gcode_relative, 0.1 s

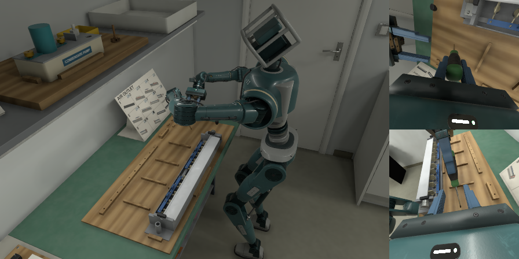R 440 4 1003, 0 87 -50, 100 0 0, 44. L 441 91 1000, -1 -49 -87, 0 87 -49, 29. Base. Camera -116 1262 1828, 32 -75 -58, -93 -37 -3

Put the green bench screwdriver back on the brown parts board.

T1 G91 G1 X0.2 Y13.3 Z-7.9 A-0.2 B0.2 C0.0 S44.3
T2 G91 G1 X0.0 Y0.0 Z0.0 A0.0 B0.0 C0.0 S0.0
